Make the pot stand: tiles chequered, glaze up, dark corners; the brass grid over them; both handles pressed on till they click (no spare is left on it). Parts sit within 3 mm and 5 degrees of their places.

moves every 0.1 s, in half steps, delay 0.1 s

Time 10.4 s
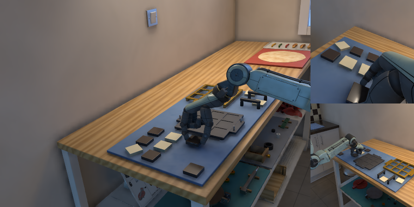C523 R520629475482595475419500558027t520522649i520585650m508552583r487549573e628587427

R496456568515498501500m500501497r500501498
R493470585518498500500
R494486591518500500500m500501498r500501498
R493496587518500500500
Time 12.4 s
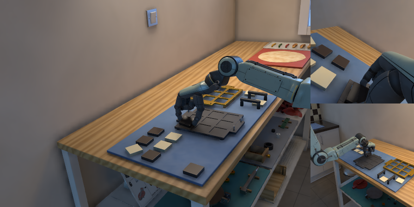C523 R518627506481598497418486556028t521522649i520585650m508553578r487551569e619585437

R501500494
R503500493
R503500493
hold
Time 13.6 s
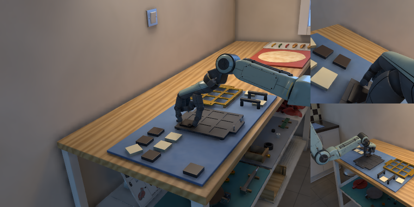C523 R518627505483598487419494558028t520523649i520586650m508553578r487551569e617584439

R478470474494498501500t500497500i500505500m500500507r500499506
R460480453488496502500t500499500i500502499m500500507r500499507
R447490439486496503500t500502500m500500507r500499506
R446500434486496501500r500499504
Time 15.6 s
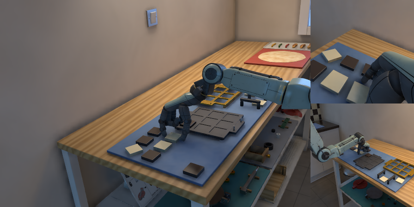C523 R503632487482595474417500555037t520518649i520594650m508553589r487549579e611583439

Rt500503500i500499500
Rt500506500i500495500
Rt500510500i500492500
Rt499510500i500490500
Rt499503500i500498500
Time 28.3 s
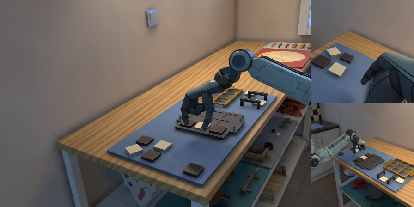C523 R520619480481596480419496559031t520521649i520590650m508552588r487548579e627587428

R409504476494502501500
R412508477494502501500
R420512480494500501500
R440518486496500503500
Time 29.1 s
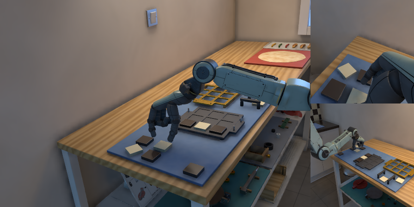C523 R493623473480595474420500560031t520521649i520590650m508552589r487549580e608583435

hold
R502516500t500498500i500502500
R502532500t500496500i500504500
R500536500
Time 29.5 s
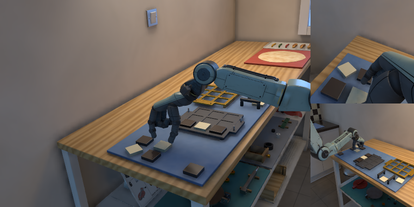C523 R493626472480595474420500560032t520520649i520591650m508552589r487549580e608583435

R500530500
R500522500
R500516500
hold
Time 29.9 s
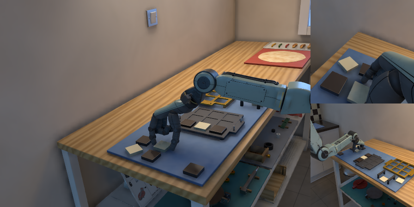C523 R493631473480594474420499560037t520518649i520594650m508552589r487549580e609583435

R502506500
Rt499500500
hold
Rt499503500i500499500
Rt499506500i499495500
Rt499510500i499492500
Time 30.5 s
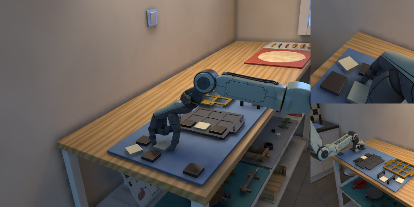C523 R493632473480594474420500560036t520518649i520593650m508552589r487549580e609583435

Rt499506500i500494500
Rt499504500m500500499r500500499
Rt499507499i501495499m500500496r500500496
hold
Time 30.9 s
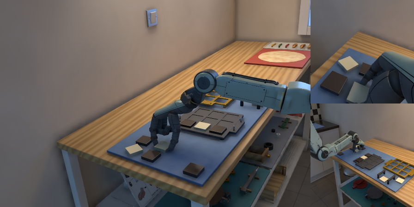C523 R493631473480594474420500560029t520522649i519587650m508552588r487549579e609583435

Ri501495499m500500496r500500496
R500502500t499507499m500500496r500500497
R500488502m500500496r500500497
R503468505m500500496r500501497
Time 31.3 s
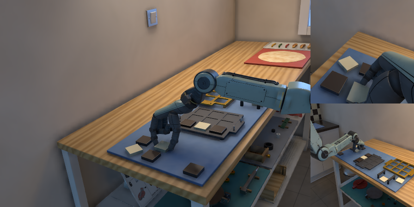C523 R493631472480595474420500560027t520523649i520586649m508552583r487549574e609583435

R515450522504498501500t501506499m500500497r500501497
R533444540506498501500
R547452560508498500500m500501498r500501498
R556466572510498500500
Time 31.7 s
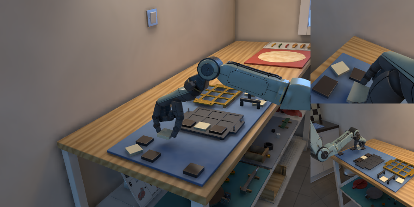C523 R498621479480595477419497559027t520524648i520587649m508552579r487550570e610583436

R561478579510498500500
R562486581512498500500
R562494581512498500500
R562498581512498500500
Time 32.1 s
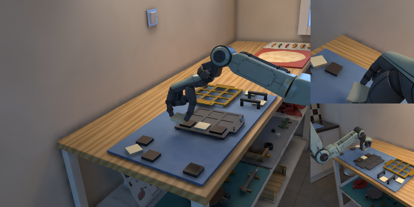C523 R511616497480597485419492557027t520524648i520587649m508553578r487550569e615584438

R564504581512498500500
R558512576510498500500
R544518556508498500500
R528520537506500499500
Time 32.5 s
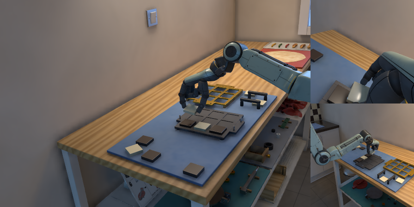C523 R525618515479598492418487555027t520524648i520587649m508553578r487550569e618584442

R511514516
R503504504
Rt502506500i500495500
R500500500
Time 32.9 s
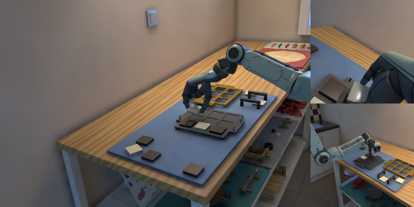C523 R527621518480598494418486555027t520524648i520587649m508553578r487550569e619584443

R500502500
R500510498t500507499i500493499
R500520498500502500500
R500522498
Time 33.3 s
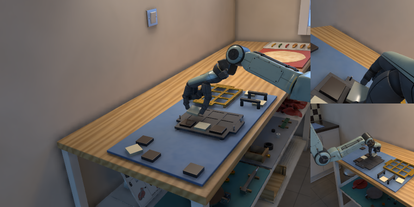C523 R527622518480598494418486555027t521524649i519587650m508553578r487550569e619584442

R500520498
R500516500
R500510500
R500506500
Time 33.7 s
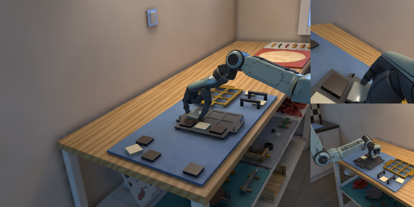C523 R527626518480598494418486556027t521525649i519587650m508553578r487550569e619584442

hold
R502500498
R501500496
R501500494
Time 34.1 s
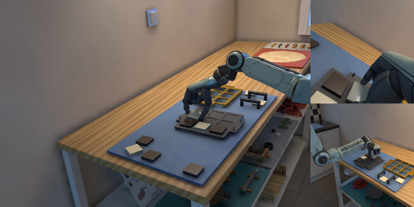C523 R527627518480598494418486556027t521525649i519587650m508553578r487550569e620584441

R501500494
R501500494
hold
hold
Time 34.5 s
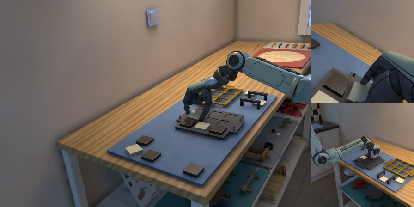C523 R527627517480598495418486556026t520525649i519588650m508553578r487550569e620584441

R500504502489502498500t501504499i500494499
R499506504481502496500t500501500i500498500
R499504504485502497500t500499500i501500500
R500498500i500501500
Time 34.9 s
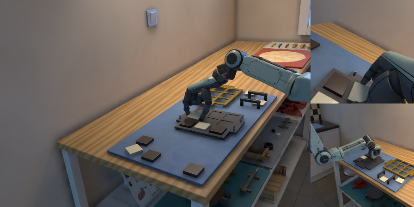C523 R527627517481597487419492558027t520525649i519589650m508553578r487550569e618583443

R500484498498500500500t500499500
R493468493t500498500i500502500m500500502r500499502
R468462482498500500500t500497500m500499506r500498506
R442468465496498501500m500500507r500499507
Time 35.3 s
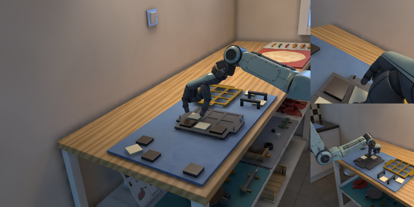C523 R526623516481597485419493558029t519523649i519590650m508553579r487550571e617583445

R423478454494498501500m500500507r500499506
R416486448494498501500m500500506r500500504
R413492444494498501500
R411496445494498501500r500500502
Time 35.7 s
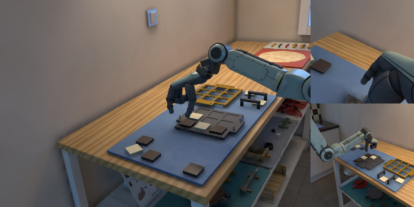C523 R509618505481596481418495557031t519522649i520591650m508553588r487548578e611581445

R411500445492498502500
R413504444492498502500
R413508446494498501500
R420514449494500501500
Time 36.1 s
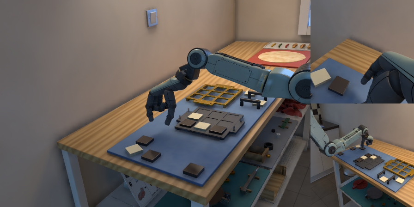C523 R489619493481595475417498556031t519522649i520591650m508553589r487548580e600578446

R439520461496500503500
R462522475496500503500
R484514491
hold
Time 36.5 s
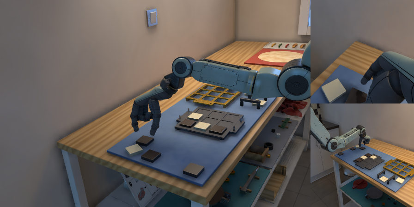C523 R477623484481594472417500556031t519522649i520591650m508553589r487548580e592574446

R500500502
hold
R500502500t500498500i500501500
R500516500t500496500i500504500
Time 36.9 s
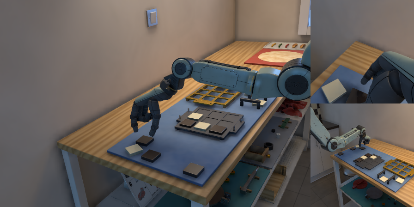C523 R477623485480594472417499556031t519522649i520591650m508553589r487548580e591574446

R500530500
R500532500
R500528500
R500522500
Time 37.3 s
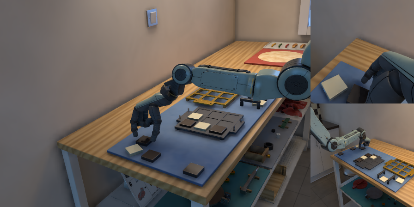C523 R477629485481594472417500556037t519518649i519595650m508553589r487548580e591574446

R502516500
R500508500
R502506500
hold
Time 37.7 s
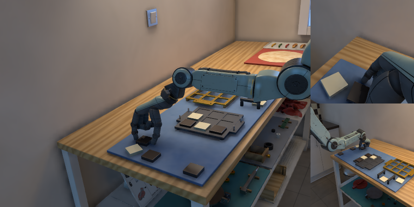C523 R477631485480594472417499556037t520518649i519595650m508553589r487548580e591574446

hold
Rt499504500i500496500
Rt499508500i500493500
Rt499511500i500490500
Rt499505500i500494500
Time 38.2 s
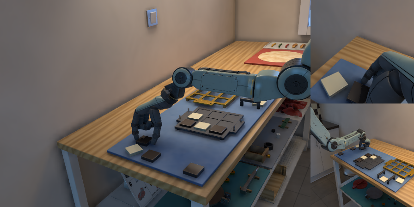C523 R477631485481594472417500556033t520519649i520591650m508553589r487548580e591574446

Rt499499500i500498500
Rt499503499i500495499r500500499
Rt500506499i501493499m500500496r500500496
hold
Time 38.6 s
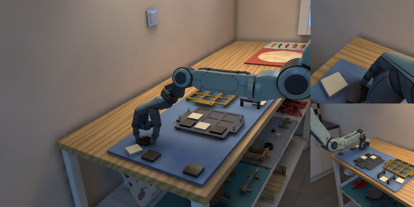C523 R477631485481594472417500556028t520522649i519587650m508553589r487548580e591574446

Rt500507499i501494499m500500496r500500496
Rt499507499m500500496r500500497
R500496500i500494499m500500496r500500497
R500480500m500500496r500500497
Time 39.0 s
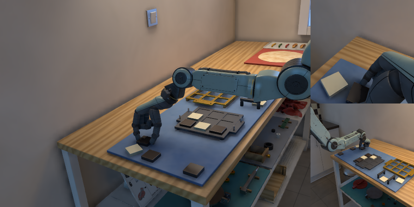C523 R477632485481594472417500556027t521523648i520585650m508553584r487548574e591574446

R513458505502500502500
R537446513504498501500t501508499m500501497r500501498
R562448522506500499500
R580458531508500500500
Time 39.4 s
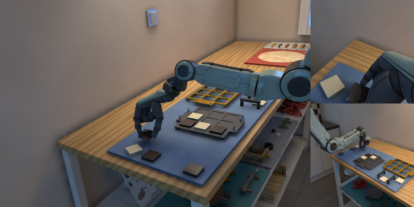C523 R481624486480594474417498555027t519523648i519586650m508553579r487549571e595576445

R591472535508500500500r500501498
R595482536508500500500
R597488535508500500500
R599492535508500498500
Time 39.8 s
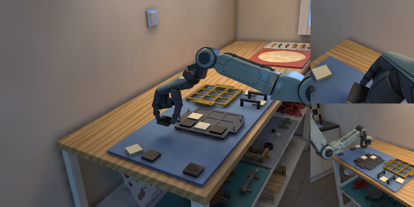C523 R500617494479596480417493556027t520523648i519586650m508554578r487550569e607581442

R597496535510500498500
R597500537510500500500
R597506535508500500500
R595512536508500498500
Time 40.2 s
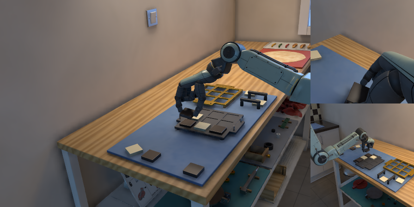C523 R521616502478597487417489555027t520523648i519586650m508554578r487550569e620585437

R580518531508500498500
R555524521506502499500
R531520512
R511510504502500500500
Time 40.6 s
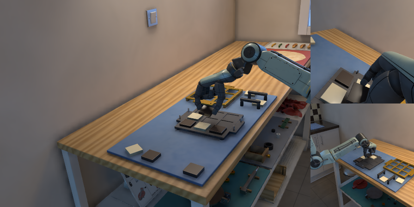C523 R538619509478597493418486555027t520523648i519586650m508554578r487550569e628586432

hold
hold
hold
R500512500500502498500
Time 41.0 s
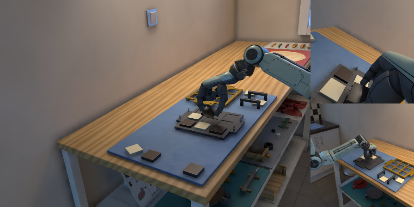C523 R540621509478597494418485555027t520523648i519586650m508554578r487550569e628587432

R498522498
R498524498
R500520500502500500500
R500514500
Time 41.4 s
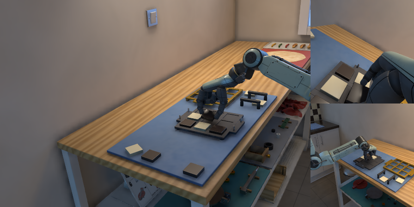C523 R539624509479598493418486556027t520523648i519586650m508554578r487550569e628587431

R500510500
hold
R500502498t502507500r500501500
R499500496
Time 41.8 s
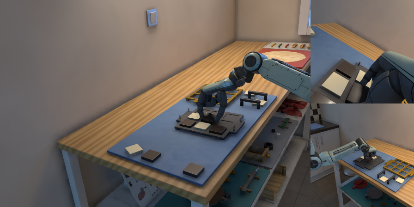C523 R539627509479598494418486556027t520523648i519586650m508554578r487550569e629587431

R501500494
R503500493
R500500492
hold
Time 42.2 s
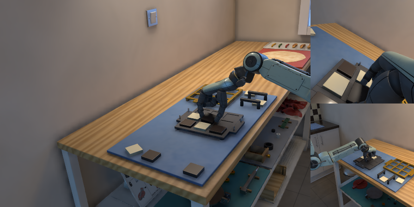C523 R540627509479598494418486556027t520524649i519586650m508554578r487551569e629587430

hold
hold
R500506502487502498500t501503499i500496499
R501508504479502496500t500499500i500499500
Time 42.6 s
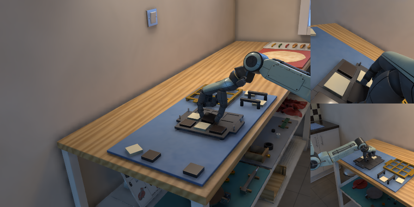C523 R540626508479598495418486556027t520524649i519586650m508554578r487551569e629587430

R499506504485502497500i500499500
R500502502t500499500i500501500
R500486498t500499500
R493470495t500498500i500501500
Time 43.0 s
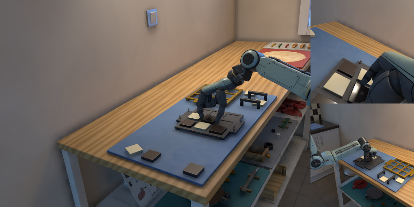C523 R540627509481597485419493558028t520523649i519588650m508554578r487551569e627586434

R468464484498506500500t500497500i500503500m500499504r500499504
R443468473496512501500t500499500m500500507r500499506
R425478460496514501500m500499508r500499507
R413486454496516503500m499500506r500499506
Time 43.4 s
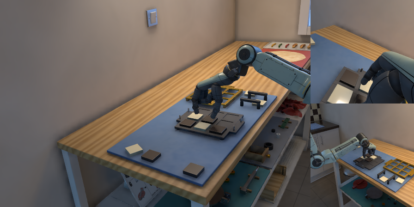C523 R533621505480597484422494562032t520521649i519591650m508553582r487550573e625586434

R408488451496518503500m499500504r500498504
R411492453496518503500
R411496453496518503500i500499500r500500501
R411498453496518503500m500500501r500500501
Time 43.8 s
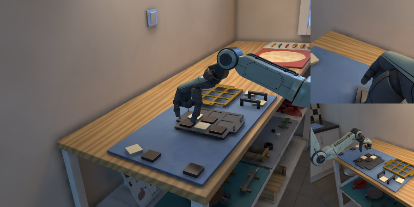C523 R513618494477596484430495572032t520521649i519592650m508553588r487548579e618585435

R410500451495518503500
R410502451495518503500
R411504453496518503500
R413506454496516503500
